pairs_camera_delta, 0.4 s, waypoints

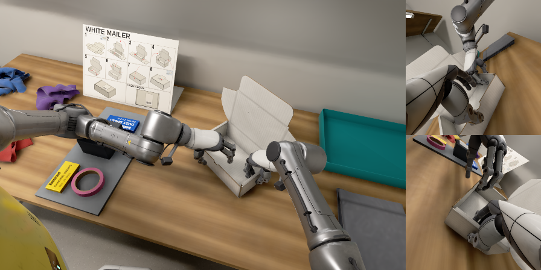R 174 146 822, 0 67 74, -68 -54 49, 5, tips 17 40 132, 26 63 134, 5 61 133, -11 48 60. L 43 81 787, 27 57 78, -96 23 16, 65, tips 12 -11 134, 26 -91 135, 7 -92 135, -11 -43 71. Base. Camera 754, 3 -65 -76

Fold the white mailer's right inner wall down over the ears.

R: position x=-1 y=+2 z=+2 rotation rx=+0.1 ry=-0.3 rz=+0.5 grip=-5 thumb thumb_x=+2 thumb_y=+33 thumb_z=-17 index index_x=-4 index_y=-17 index_z=-8 middle middle_x=+0 middle_y=-13 middle_z=-7 ring ring_x=+0 ring_y=-1 ring_z=+0 | L: position x=+7 y=+32 z=-22 rotation rx=-0.4 ry=-5.2 rz=-15.2 grip=+1 thumb thumb_x=+0 thumb_y=+0 thumb_z=+0 index index_x=+0 index_y=+0 index_z=+0 middle middle_x=+0 middle_y=+0 middle_z=+0 ring ring_x=+0 ring_y=+0 ring_z=+0 | base forward=+0 left=+0 turn_left=+0.0
